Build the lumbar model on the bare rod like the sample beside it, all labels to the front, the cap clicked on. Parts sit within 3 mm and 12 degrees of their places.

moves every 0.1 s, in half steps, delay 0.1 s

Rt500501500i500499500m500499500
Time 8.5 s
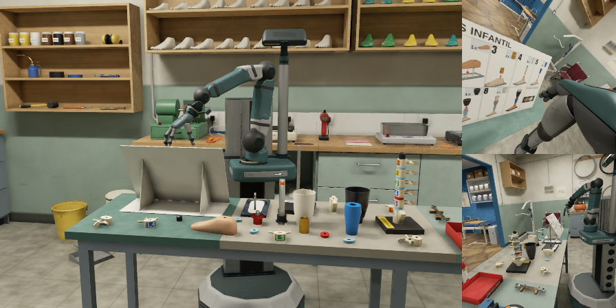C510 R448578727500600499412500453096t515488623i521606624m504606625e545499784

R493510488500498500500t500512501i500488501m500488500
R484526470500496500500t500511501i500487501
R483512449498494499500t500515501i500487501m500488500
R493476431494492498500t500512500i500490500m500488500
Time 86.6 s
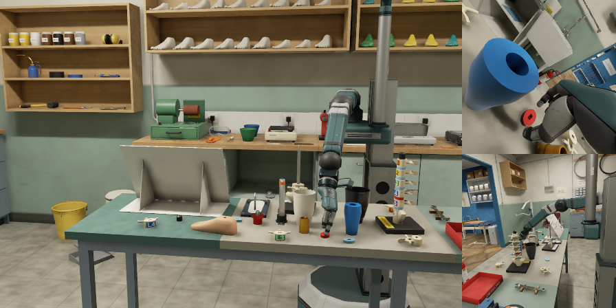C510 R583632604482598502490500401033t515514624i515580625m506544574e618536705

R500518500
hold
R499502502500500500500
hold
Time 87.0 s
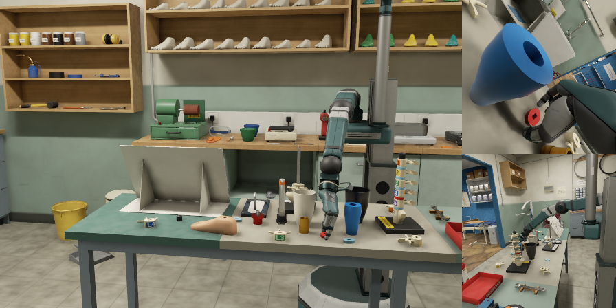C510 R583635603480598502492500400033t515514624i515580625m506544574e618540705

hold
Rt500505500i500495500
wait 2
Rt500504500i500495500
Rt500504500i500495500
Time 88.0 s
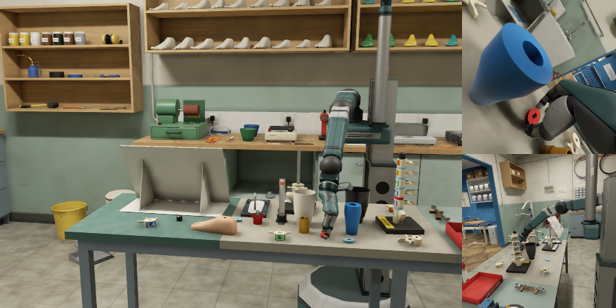C510 R583635603480598501492500400022t515520625i515572626m507544574e618540705

Rt501504499i501496499
Rt501508498i501492498m500500497
Rt501510498i502490498
Rm500500497
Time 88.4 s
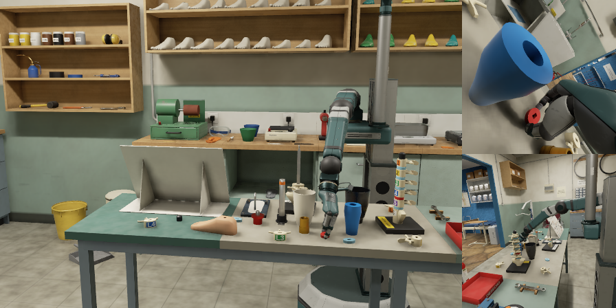C510 R583635603480598501492500400020t515522624i515571625m507544573e618540705

Rm500500497
Ri501490498m500500497
Rm500500497
hold
R501490502t500507499i501492499m500500497
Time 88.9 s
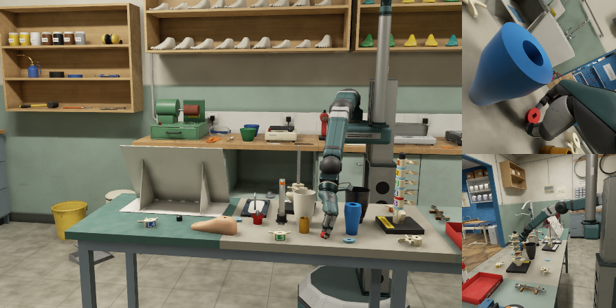C510 R583635603480598501492500400020t515522624i515571625m507544568e618540705

R501470502t500505499i501493499m500500497
R505450520t500504499i500495499
R512444553500502500500m500501500
R519452585t500504500i500496499m500500502
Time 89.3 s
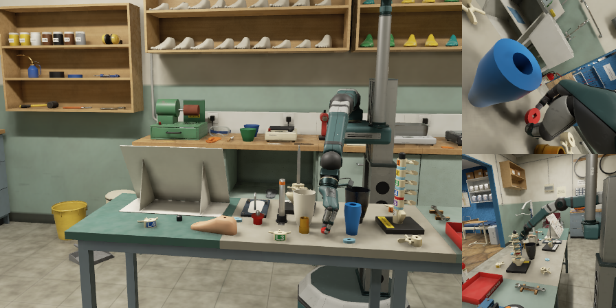C510 R584629605480598502492500400021t515521624i515570626m507544565e618531705

R524472607t500504500
R526492613502502501500i501497500m500499502
R526506613502504499500t500503500m500500502
R524522605
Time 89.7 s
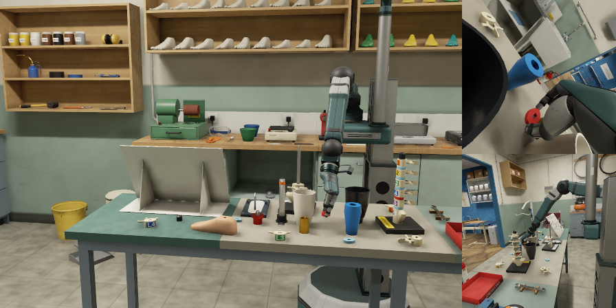C510 R589623626479598501491499400021t515521625i515571625m507544567e619505710

R519544585m500500502
R513554558
R504546528
R500532508499506496500
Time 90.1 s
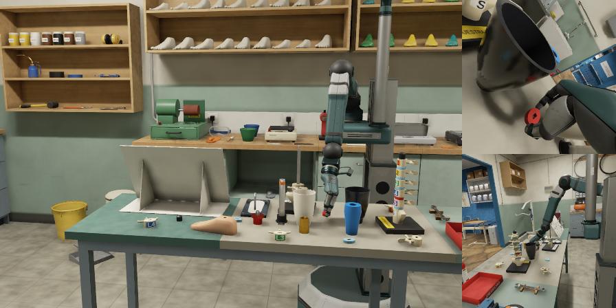C510 R593632645480598502490500401021t515521625i515571626m507543569e618502711

R498518501499514489500
R496508501497524482500
R496502501495534476500
R495502503492542471500
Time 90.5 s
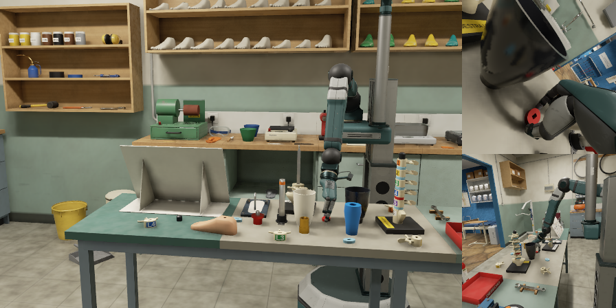C510 R593635645487599502479500402021t514521625i515570626m507543569e617504711

R493504502490544470500
R495504505485546471500
R494504507483546472500
R494504507481544474500t502503499m500500501
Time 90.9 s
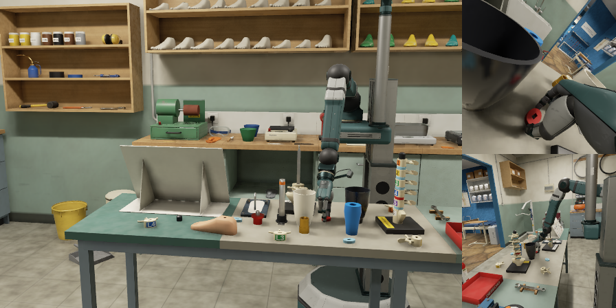C510 R593635645508599495449500414021t514521625i515570626m507543569e615504711

R496504507477544473500
R498506508474542474500
R498506508470540475500
R499506510467538476500
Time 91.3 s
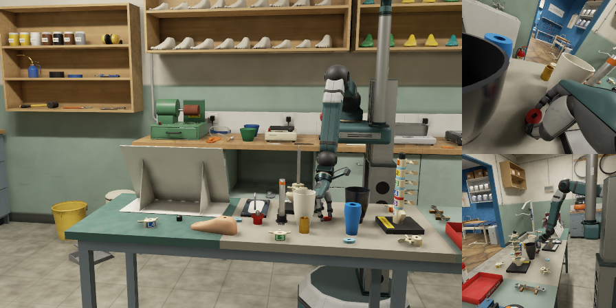C510 R593635646523594473424500435021t515521624i515571626m507543570e614505712

R499508510463536477500
R500506508462530479500
R500504506468524482500
R499488504474516488500t499503500
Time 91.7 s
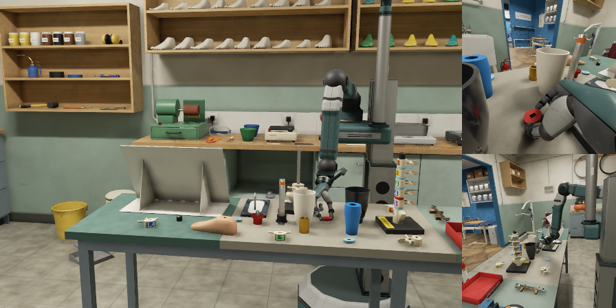C510 R593635647527578444410500457020t516521624i515570626m507543570e612511710

R501460502
R503432503494502498500
R506406502494502498500
R501390504500500500500
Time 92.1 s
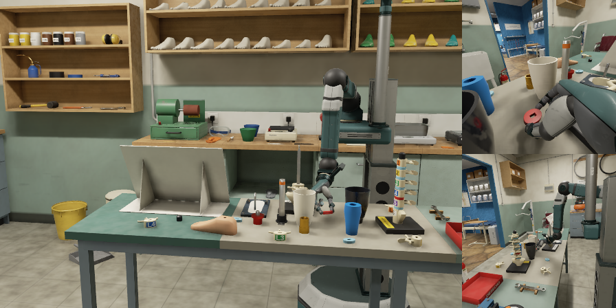C510 R593627647526569433407500463020t515522624i515570626m507543570e613507712

R491384510512498503500
R479384515517496505500
R467386513517498507500
R459388513515500506500
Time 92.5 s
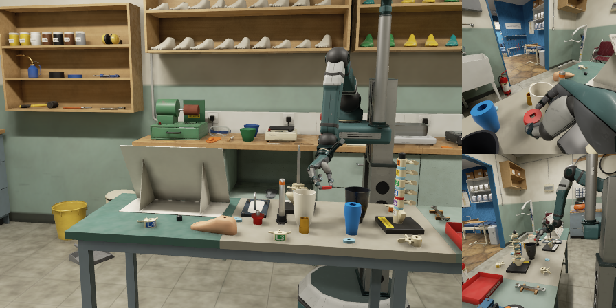C510 R590599649525574438407500463020t515522624i515570626m507543570e617478727

R453392518512502503500
R450400529510506503500
R441412548508510502500
R436430565503514503500
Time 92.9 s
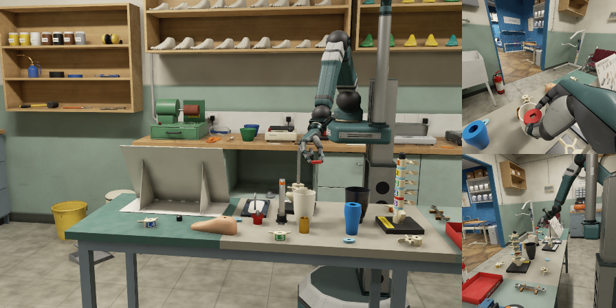C510 R581579654522579443406500465020t515522624i515570626m507543570e620467740

R434448577502518501500
R441462577502518501500
R453474562502514501500
R468486541502510501500
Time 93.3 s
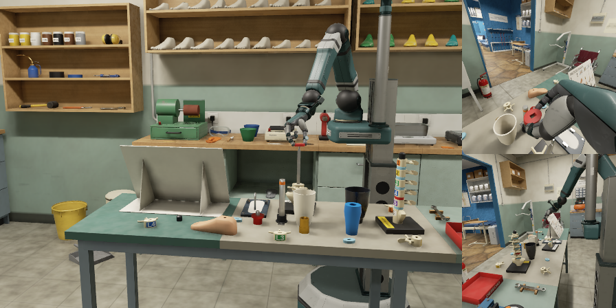C510 R566566670513581443403500477020t515522624i515570626m507543570e622458755

R484494520
hold
hold
hold
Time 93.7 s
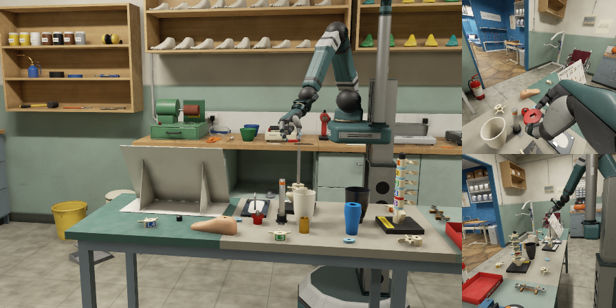C510 R563565674512581443402500480020t515522624i515570626m507543570e622457757

hold
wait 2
R516500511505494505500
R533502524508488509500
R537506525510486509500
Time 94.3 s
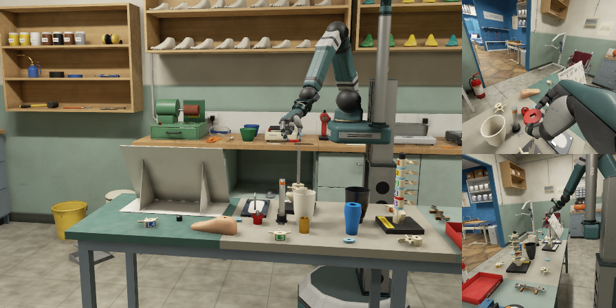C510 R566565677512583446403498476020t515522624i515570626m507543570e624456758

R530510519509488507500
R518518511505492504500
R507522504
R502524501498502499500
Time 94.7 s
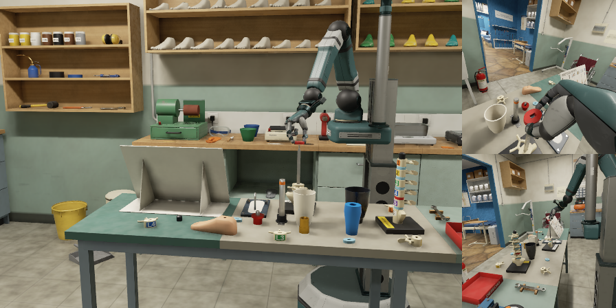C510 R570568680511586450405495470020t515522624i515570626m507543570e624456758

R502528501496504499500
R500532500
R500538500
R500556500
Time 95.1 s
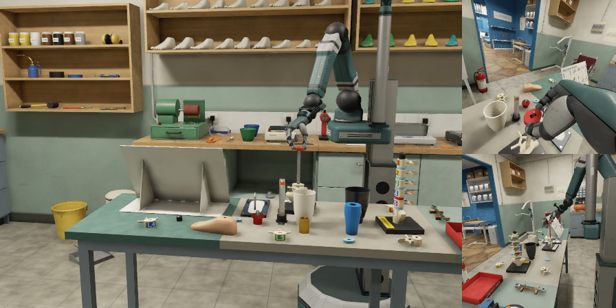C510 R570575680511585448404495471020t515522624i515570626m507543570e620459754

R499576502
R500594500
R500602500
R500592500
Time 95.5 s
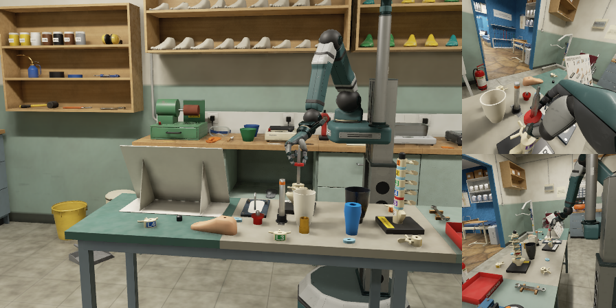C510 R570592680511585448404495471019t515522624i515570626m507543570e613467745

R499578502
R499554502
R499534502
hold
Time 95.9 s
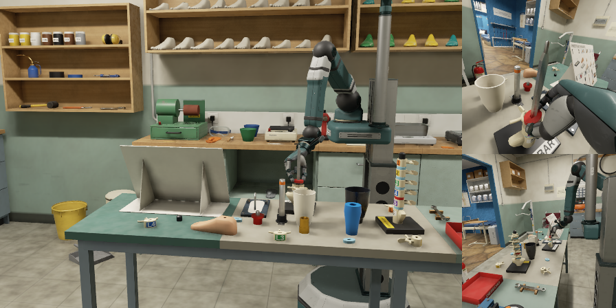C510 R570608680511585448404495471019t515522624i515570626m507543570e604480734

R499504502
R500500500
hold
Rt501502500
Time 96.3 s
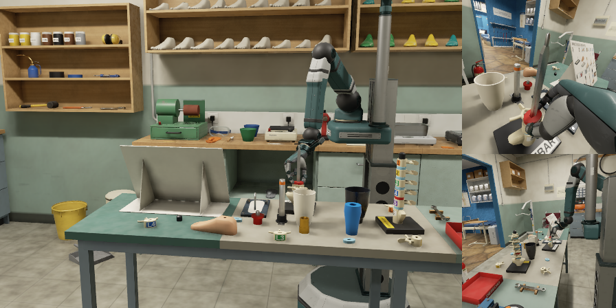C510 R570608680511585448404495471019t515522624i515570626m507543570e604481733

Rt500501500i500499500
Rt500499500i500501500
Rt500497500i500503500
Rt500494500i500505500
Rt500491500i500510500m500500502
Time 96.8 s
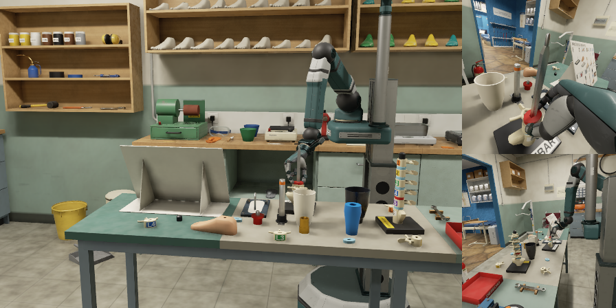C510 R570608680511585448404495471021t515521624i515571626m507543570e604481734

Rt500494500i500508500m500500503
hold
Ri500501500m500500502
hold
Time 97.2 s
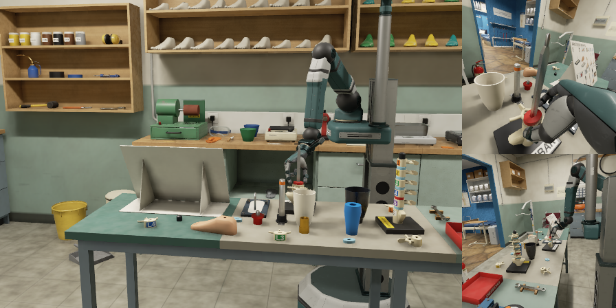C510 R570608680511585448404495471033t515514624i515580626m507543573e604481734

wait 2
R500498500
R500492500
R499482504500502500500
R492470527500506500500
R483462551502510499500
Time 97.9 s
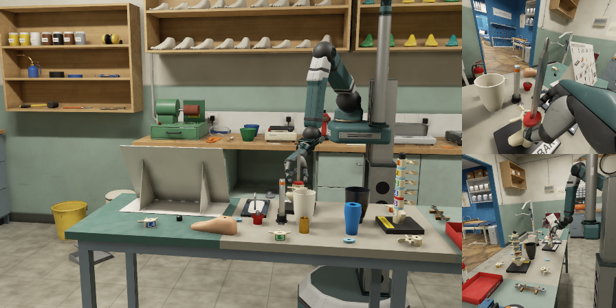C510 R570606680511585448404495472033t515514624i515580626m507543574e604479735

R468452568514512494500
R453446576526510489500
R443440577535504485500
R436436577542498483500
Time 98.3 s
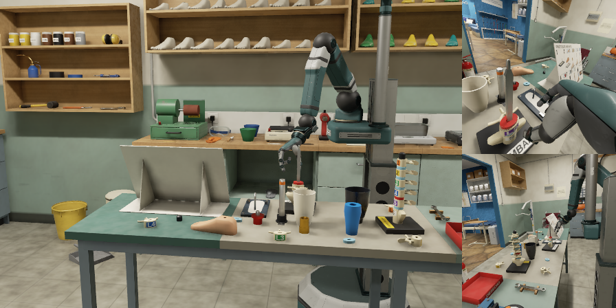C510 R564597694511589456402502479033t515514624i515580626m507543574e607468747

R434436577545490482500
R434436577545480480500
R438440572542468483500
R444446565539456486500
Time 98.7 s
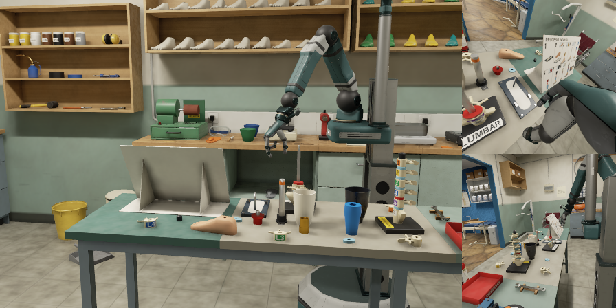C510 R550582713527596491407524474033t515514624i515580626m507543574e611460762

R454456553532448490500
R463464543526444495500
R471470535521442498500
R477476531519440499500
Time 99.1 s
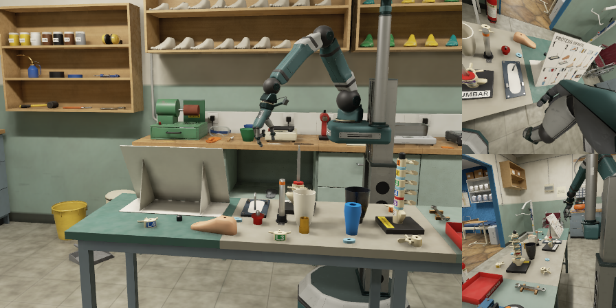C510 R541572725529592524424538447033t515514624i515580626m507543574e608461764

R482480526516440501500
R485480523516440502500
R487480523513438504500
R487480523513438506500
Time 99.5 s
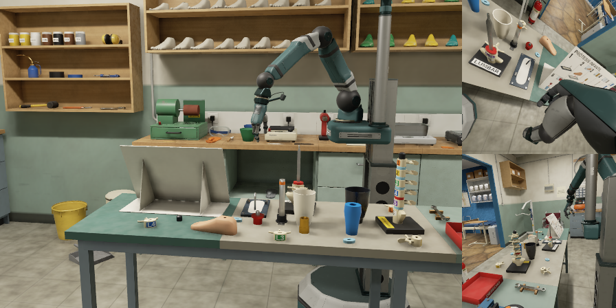C510 R537568730515589544449545426033t515514624i515580626m507543574e607461765

R487482525512438508500
R488482526512438508500
R488480528512440510500
R487480530510446509500
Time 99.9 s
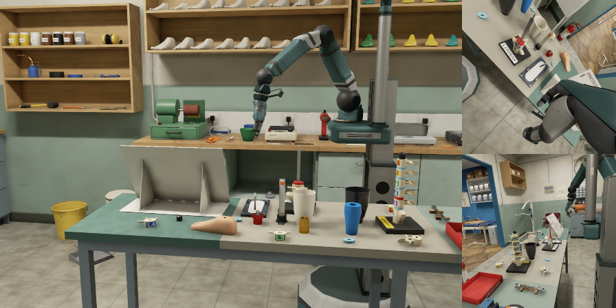C510 R533563736483584552489551415033t515514624i515580626m507543574e610459767

R492488521507466506500
hold
hold
hold
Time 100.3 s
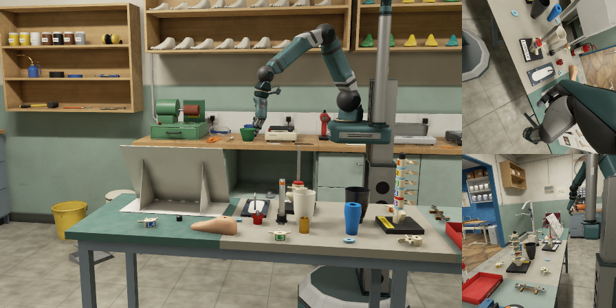C510 R531561740469581551505554416033t515514624i515580626m507543574e611458769

B502500504
B509500515
B519501531
R496502499 B528501547
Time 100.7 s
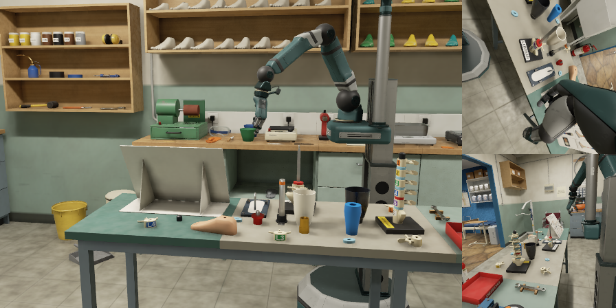C510 R530561738468581550506554416033t515514624i515580626m507543574e610458768

B535502557
R501500498 B539502565
R501500498 B541503568
B541503567
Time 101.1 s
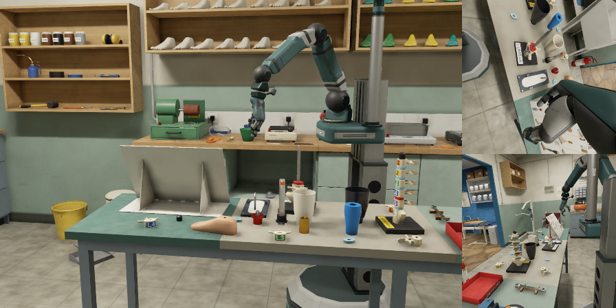C510 R525561717461581544520554418033t515514624i515580626m507543574e599458761

B538502561
B531502551
B524501540
B515501525
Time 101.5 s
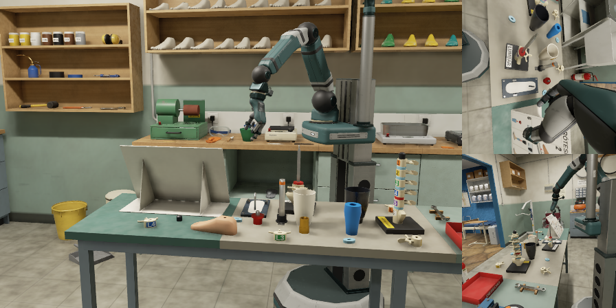C510 R523561694453581536535554424033t515514624i515580626m507543574e588458751

R499500502 B507500510
R499498504 B507500506
R501498502 B517501512
B530501522
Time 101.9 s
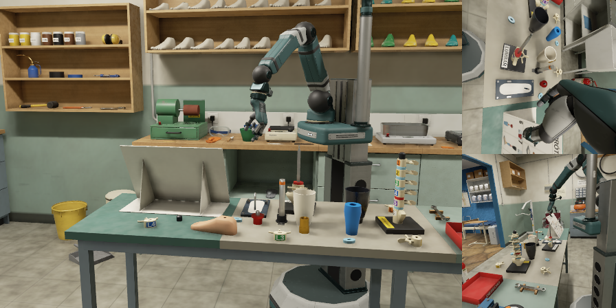C510 R523561688451581534539554426033t515514624i515580626m507543574e584458747

R495504496 B541501528
B550502534
B556502540
R501500498 B561503543
